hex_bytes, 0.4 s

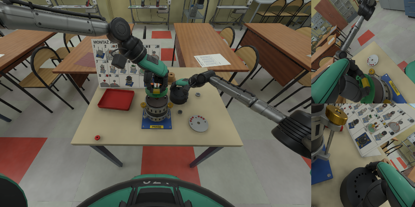R 141 507 480, -4 100 1, -63 -3 78, 96, tips 15 -14 121, 21 108 122, 4 107 126, -13 104 123, -28 103 103. L 4 306 313, 0 100 -1, -100 0 1, 11, tips 15 -28 124, 15 -63 125, 7 -45 63, -10 -42 56, -22 -41 51. Base. Head 0 48. Camera 1366, 0 78 63, 100 0 0

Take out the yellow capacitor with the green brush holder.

8008008008008008000C77EF7F77F580080080080080080080080080080080080081EBBA6C1800800800FFF800800800800800800800800800800800800800800800800800800800800
